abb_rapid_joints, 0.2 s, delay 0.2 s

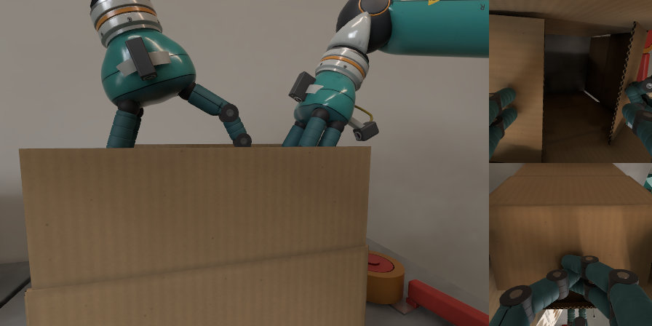R joints 65 85 -41 116 -69 72 59, 425 -223 233, 11 47 -88, -97 23 0, 0, tips 0 2 142, 12 -1 144, -12 2 144. L joints 104 28 -66 80 -75 80 -30, 444 -116 250, -10 -35 -93, -23 -90 36, 111, tips 0 63 145, 12 -64 146, -12 -64 146. Torso joints 472. Base. Camera 188 -43 288, 88 -47 -9, -47 -88 0
T_ROB_R: MoveAbsJ [64.7,85.3,-40.7,115.8,-68.7,71.9,59.4], vmax, fine, tool0;
T_ROB_R: g_MoveTo 0.0;
T_ROB_R: Set_thumb [0.0,1.7,142.0];
T_ROB_R: Set_index [11.5,-0.5,144.1];
T_ROB_R: Set_middle [-11.5,1.5,143.8];
T_ROB_L: MoveAbsJ [103.6,28.0,-65.6,80.5,-75.4,80.5,-29.7], vmax, fine, tool0;
T_ROB_L: g_MoveTo 110.6;
T_ROB_L: Set_thumb [0.0,63.4,145.1];
T_ROB_L: Set_index [11.5,-64.3,146.5];
T_ROB_L: Set_middle [-11.5,-64.4,146.3];
Set_torso [471.9];
Set_base [0.0,0.0,0.0];

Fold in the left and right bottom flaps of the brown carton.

T_ROB_R: MoveAbsJ [66.2,83.1,-43.2,116.5,-73.3,74.1,62.5], vmax, fine, tool0;
T_ROB_R: Set_thumb [0.0,24.8,125.0];
T_ROB_R: Set_index [11.5,-20.2,132.4];
T_ROB_R: Set_middle [-11.5,-16.4,132.8];
T_ROB_L: MoveAbsJ [107.4,20.1,-71.7,74.7,-79.2,83.9,-27.2], vmax, fine, tool0;
T_ROB_L: g_MoveTo 104.0;
T_ROB_L: Set_thumb [0.0,63.3,145.1];
T_ROB_L: Set_index [11.5,-58.3,147.5];
T_ROB_L: Set_middle [-11.5,-57.5,147.1];
Set_base [-0.1,0.1,0.0];
